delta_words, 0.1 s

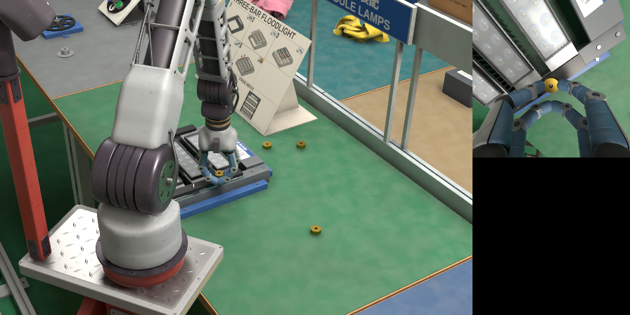R -42 1053 1473, 0 100 0, 100 0 -6, 17, tips 17 -16 146, 18 17 146, -18 5 142, -18 -5 142. Base. Camera 1128, 0 56 83, 100 0 0

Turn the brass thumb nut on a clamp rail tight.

R left 2 away 1 cw 7 close 15t501533482i500456472m500469479r500530479
